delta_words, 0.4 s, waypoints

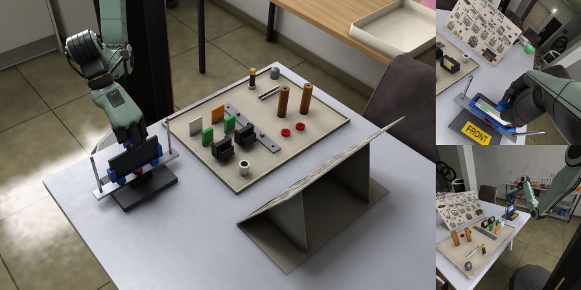R -223 837 843, -1 100 1, 66 1 -75, 15, tips 20 39 149, 31 74 150, 9 73 150, -14 51 67. Base. Camera 1778, 0 71 70, 100 -1 0

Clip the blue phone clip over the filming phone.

R down 8 away 1 tipnear 1 close 14t501513497i499494498m500493497r500499501 B500500500
